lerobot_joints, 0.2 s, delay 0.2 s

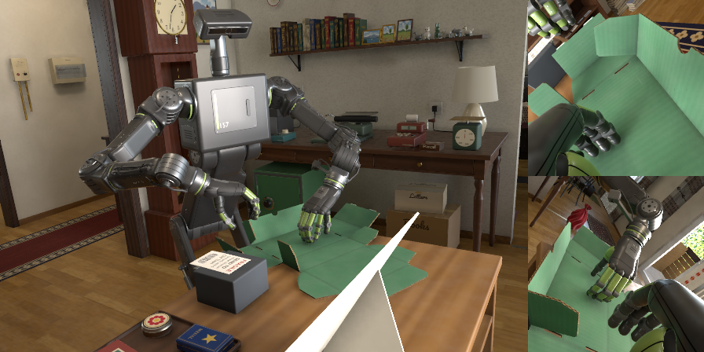R joints 33 55 -32 98 105 -65 -64, 459 -211 110, 15 28 -95, 16 94 30, 40, tips 15 19 124, 21 74 126, 4 74 126, -13 74 122, -28 77 109. L joints 52 21 -60 78 78 -67 -46, 485 7 17, 0 -1 -100, -4 100 -1, 61, tips 15 -9 124, 21 -84 125, 4 -85 125, -12 -85 122, -27 -84 111. Torso joints 421. Base. Camera 1386 -717 490, -82 52 -25, 55 83 -7
{"right_j1.pos": 32.7, "right_j2.pos": 54.7, "right_j3.pos": -32.4, "right_j4.pos": 97.6, "right_j5.pos": 105.4, "right_j6.pos": -64.6, "right_j7.pos": -63.6, "right_grip.pos": 42, "right_thumb_x.pos": 15.0, "right_thumb_y.pos": 19.4, "right_thumb_z.pos": 124.2, "right_index_x.pos": 20.8, "right_index_y.pos": 74.2, "right_index_z.pos": 125.6, "right_middle_x.pos": 4.3, "right_middle_y.pos": 74.5, "right_middle_z.pos": 125.5, "right_ring_x.pos": -12.7, "right_ring_y.pos": 74.3, "right_ring_z.pos": 122.0, "right_little_x.pos": -27.7, "right_little_y.pos": 76.6, "right_little_z.pos": 108.9, "left_j1.pos": 51.5, "left_j2.pos": 20.6, "left_j3.pos": -60.1, "left_j4.pos": 77.7, "left_j5.pos": 78.4, "left_j6.pos": -66.8, "left_j7.pos": -46.4, "left_grip.pos": 63, "left_thumb_x.pos": 14.9, "left_thumb_y.pos": -8.6, "left_thumb_z.pos": 124.3, "left_index_x.pos": 20.6, "left_index_y.pos": -84.3, "left_index_z.pos": 125.0, "left_middle_x.pos": 3.9, "left_middle_y.pos": -84.8, "left_middle_z.pos": 125.2, "left_ring_x.pos": -12.4, "left_ring_y.pos": -85.4, "left_ring_z.pos": 121.6, "left_little_x.pos": -26.9, "left_little_y.pos": -84.1, "left_little_z.pos": 110.6, "t1.pos": 420.7, "forward.pos": 0.0, "left.pos": 0.0, "turn_left.pos": 0.0}

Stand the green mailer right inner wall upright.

{"right_j1.pos": 30.0, "right_j2.pos": 53.2, "right_j3.pos": -26.3, "right_j4.pos": 79.9, "right_j5.pos": 118.0, "right_j6.pos": -76.5, "right_j7.pos": -89.3, "right_grip.pos": 41, "right_thumb_x.pos": 15.6, "right_thumb_y.pos": 19.5, "right_thumb_z.pos": 124.9, "right_index_x.pos": 20.8, "right_index_y.pos": 74.4, "right_index_z.pos": 125.8, "right_middle_x.pos": 4.3, "right_middle_y.pos": 74.4, "right_middle_z.pos": 125.6, "right_ring_x.pos": -12.7, "right_ring_y.pos": 74.2, "right_ring_z.pos": 122.0, "right_little_x.pos": -27.7, "right_little_y.pos": 76.4, "right_little_z.pos": 108.9, "left_j1.pos": 50.5, "left_j2.pos": 20.4, "left_j3.pos": -60.3, "left_j4.pos": 76.1, "left_j5.pos": 78.9, "left_j6.pos": -66.2, "left_j7.pos": -48.7, "left_grip.pos": 48, "left_thumb_x.pos": 8.1, "left_thumb_y.pos": -14.8, "left_thumb_z.pos": 124.0, "left_index_x.pos": 20.5, "left_index_y.pos": -83.8, "left_index_z.pos": 124.7, "left_middle_x.pos": 4.8, "left_middle_y.pos": -85.1, "left_middle_z.pos": 126.2, "left_ring_x.pos": -12.4, "left_ring_y.pos": -84.6, "left_ring_z.pos": 121.6, "left_little_x.pos": -27.4, "left_little_y.pos": -86.9, "left_little_z.pos": 109.6, "t1.pos": 420.2, "forward.pos": 0.0, "left.pos": 0.0, "turn_left.pos": 0.0}
